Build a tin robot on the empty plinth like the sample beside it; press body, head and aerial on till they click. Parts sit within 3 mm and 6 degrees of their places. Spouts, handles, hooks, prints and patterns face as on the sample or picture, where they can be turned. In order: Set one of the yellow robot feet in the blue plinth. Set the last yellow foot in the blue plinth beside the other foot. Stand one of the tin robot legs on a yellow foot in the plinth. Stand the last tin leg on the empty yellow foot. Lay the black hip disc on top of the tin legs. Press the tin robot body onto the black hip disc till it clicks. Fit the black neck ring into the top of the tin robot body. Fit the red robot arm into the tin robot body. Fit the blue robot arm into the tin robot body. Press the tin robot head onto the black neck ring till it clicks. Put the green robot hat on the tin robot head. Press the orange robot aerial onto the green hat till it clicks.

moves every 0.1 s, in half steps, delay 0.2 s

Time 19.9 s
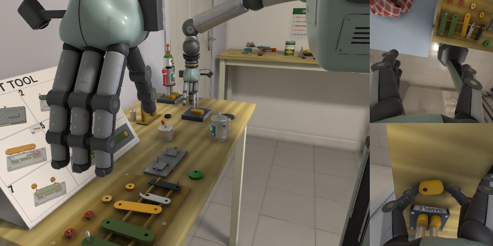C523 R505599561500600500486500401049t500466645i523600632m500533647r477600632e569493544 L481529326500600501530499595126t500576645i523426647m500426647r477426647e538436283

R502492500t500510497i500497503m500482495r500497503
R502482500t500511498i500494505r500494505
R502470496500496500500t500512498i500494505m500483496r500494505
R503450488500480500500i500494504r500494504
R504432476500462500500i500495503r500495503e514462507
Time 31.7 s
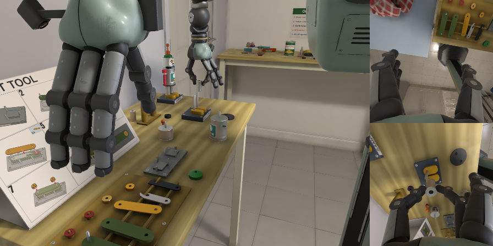C523 R511567518500600500584500446018t500481645i523581644m500516646r477581644e574472546 L481529326500600501530499595126t500576645i523426647m500426647r477426647e538435283

hold
hold
hold
hold
hold
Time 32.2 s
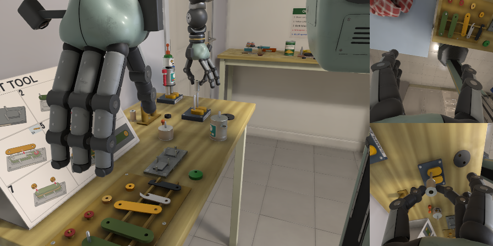C523 R509568520500600500584500446018t500481645i523578645m500516646r477578645e574473546 L481529326500600501530499595126t500576645i523426647m500426647r477426647e538436283

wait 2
R502500500
R502502500
R504504502498500500500
R504506502
R504508502
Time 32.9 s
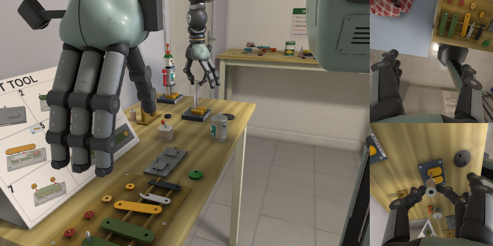C523 R509568520500600500584500446018t500481645i523578645m500516646r477578645e574473546 L481529326500600501530499595126t500576645i523426647m500426647r477426647e538436283

R504508500
R502508498
R502510498
R502506500
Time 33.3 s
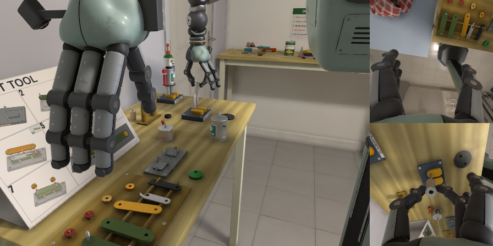C523 R510570521500600499584499446018t500481645i523578645m500516646r477578645e574474546 L481529326500600501530499595126t500576645i523426647m500426647r477426647e538436283

R502502500
hold
hold
hold
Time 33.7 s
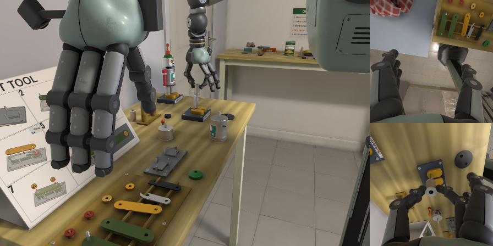C523 R510572521500600499584499446018t500481645i523578645m500516646r477578645e574474546 L481529326500600501530499595126t500576645i523426647m500426647r477426647e538436283

R502510500
R502524500
R502532500
R502536500
R502536500
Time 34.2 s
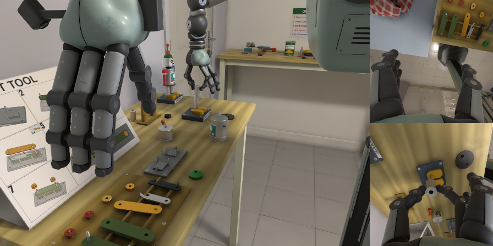C523 R510574521500600499584499446018t500481645i523578645m500516646r477578645e573475546 L481529326500600501530499595126t500576645i523426647m500426647r477426647e538436283

R502532498
R502526498500500500500
R502520500
R502514500
